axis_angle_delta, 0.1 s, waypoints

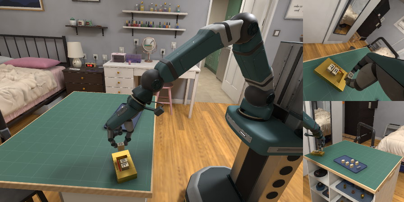R 667 221 70, 0 1 -100, 95 31 0, 9, tips 15 29 124, 15 62 125, 7 45 63. Camera 593 644 428, -5 -91 -42, -100 4 4

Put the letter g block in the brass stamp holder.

position: -0.8 2.5 -0.6; rotation: 0.07 0.06 1.00 2.0; gripper: 0.0; thumb: 0.1 0.7 -0.2; index: 0.1 -0.7 -0.2; middle: 0.0 0.0 0.0
